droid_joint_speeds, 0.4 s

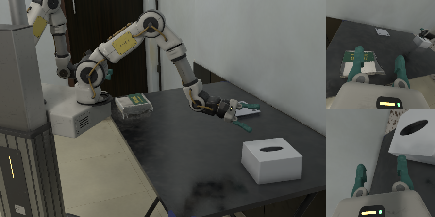R joints 65 47 -5 110 18 -53 -137, 214 -719 140, 10 -97 -24, -71 10 -70, 72. L joints -26 29 -14 145 -49 -82 -170, 375 -37 187, 46 -87 -15, -88 -47 1, 72. Torso joints 600. Camera -1036 -1005 673, 83 42 -36, 43 -90 -4

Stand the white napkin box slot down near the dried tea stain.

[0.17, -0.15, -0.14, 0.03, -0.87, 0.38, 0.04, 0.00, 0.00, 0.00, 0.00, 0.00, 0.00, 0.00, 0.00, 0.00, 0.000]
